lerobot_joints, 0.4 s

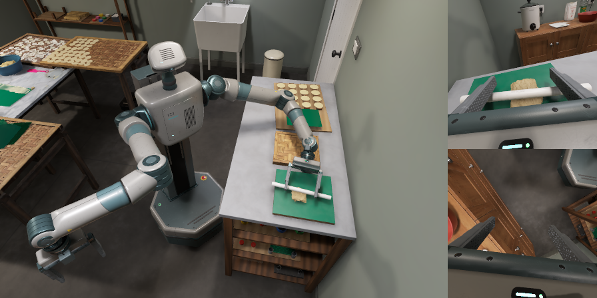R joints 104 4 87 90 76 92 86, 496 -636 1050, 0 0 -100, 0 100 0, 128. L joints 52 61 -62 92 136 -30 110, 713 267 927, 53 -79 -31, -83 -56 0, 128. Torso joints 670. Base. Camera 1063 -441 1971, -55 41 -72, 61 79 -1
{"right_j1.pos": 104.3, "right_j2.pos": 3.6, "right_j3.pos": 87.4, "right_j4.pos": 89.7, "right_j5.pos": 75.8, "right_j6.pos": 91.7, "right_j7.pos": 86.2, "right_grip.pos": 100, "left_j1.pos": 51.8, "left_j2.pos": 60.8, "left_j3.pos": -62.1, "left_j4.pos": 92.4, "left_j5.pos": 135.6, "left_j6.pos": -30.2, "left_j7.pos": 110.4, "left_grip.pos": 100, "t1.pos": 670.2, "forward.pos": 0.0, "left.pos": 0.0, "turn_left.pos": 0.0}

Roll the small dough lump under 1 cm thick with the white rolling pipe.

{"right_j1.pos": 104.3, "right_j2.pos": 3.6, "right_j3.pos": 87.4, "right_j4.pos": 89.7, "right_j5.pos": 75.7, "right_j6.pos": 91.7, "right_j7.pos": 86.2, "right_grip.pos": 100, "left_j1.pos": 51.1, "left_j2.pos": 60.3, "left_j3.pos": -62.9, "left_j4.pos": 91.4, "left_j5.pos": 137.6, "left_j6.pos": -29.7, "left_j7.pos": 107.5, "left_grip.pos": 100, "t1.pos": 669.9, "forward.pos": 0.0, "left.pos": 0.0, "turn_left.pos": 0.0}
